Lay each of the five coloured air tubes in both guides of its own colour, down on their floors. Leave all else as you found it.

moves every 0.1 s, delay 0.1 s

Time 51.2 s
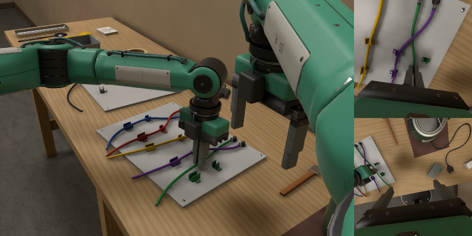C531 R536578360500600500547500412110e529534268 L518627414494600495569500428004e430576442

L515494492499510502500
L509498495
L503499497500502499500
hold
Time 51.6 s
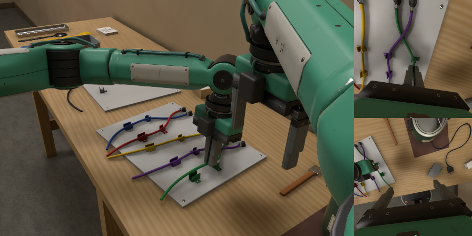C531 R536578360500600500547500412110e529534268 L523625411490599493561501421004e438575436

L499499500
hold
hold
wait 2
L499502498503500497500
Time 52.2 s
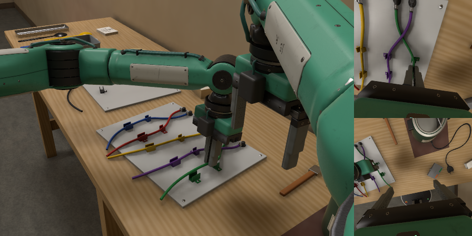C531 R536578360500600500547500412110e529534268 L523625412491599493561500421004e437575436

L499505498505499493500
L498509498505499493500
L498509498504500495500
L498508499
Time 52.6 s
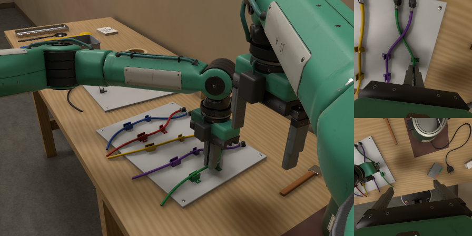C531 R536578360500600500547500412110e529534268 L523628411498600498561500421004e435576438

L499505499
hold
L499501499500500500511
hold
